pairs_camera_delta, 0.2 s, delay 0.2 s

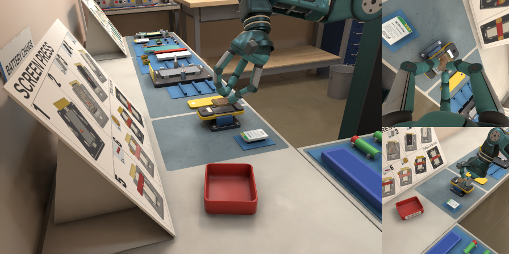R 84 -83 721, -46 83 32, -64 -56 52, 20, tips 0 -23 152, 9 5 147, -19 11 152. Camera 364, -5 -87 -49

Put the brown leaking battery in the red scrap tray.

position x=+0 y=-8 z=-4 grip=-15 thumb thumb_x=+0 thumb_y=+8 thumb_z=-3 index index_x=-1 index_y=+0 index_z=+0 middle middle_x=+11 middle_y=-7 middle_z=-5
